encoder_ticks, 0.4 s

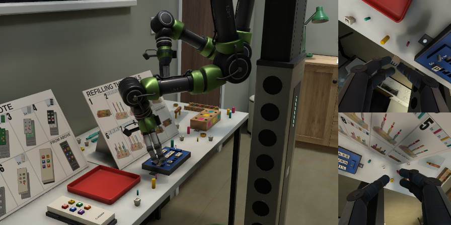R joints -41 0 118 34 -112 113, 322 39 244, 4 -16 -99, 55 -82 16, 18, tips 0 -19 146, 12 17 147, -12 17 146. L joints 46 -21 107 12 -112 77, 165 367 81, -47 15 -87, 31 -89 -33, 5, tips 0 12 145, 12 -14 147, -12 -5 145. Torso joints 762. Base. Camera -381 1338 604, 44 -84 -31, -88 -47 1
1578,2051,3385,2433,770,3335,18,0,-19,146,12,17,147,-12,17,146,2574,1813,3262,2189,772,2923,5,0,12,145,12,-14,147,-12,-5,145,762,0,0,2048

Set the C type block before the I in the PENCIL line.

1757,2002,3455,2400,773,3274,19,0,-19,146,12,18,147,-12,17,147,2394,1814,3232,2143,767,3037,0,0,8,144,12,-8,145,-12,-5,145,762,0,0,2048
